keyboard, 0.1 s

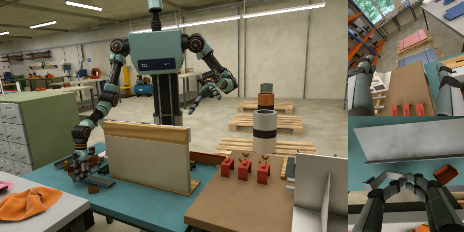R -521 556 1102, -10 98 -18, 87 0 -50, 0, tips 0 -10 146, 12 7 147, -12 6 146. L 114 187 979, -28 39 -88, -72 52 46, 126, tips 0 75 145, 12 -74 147, -12 -74 147. Base. Camera 614, -1 23 97, 100 6 0

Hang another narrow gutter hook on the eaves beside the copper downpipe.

R> thumb 0 2 0
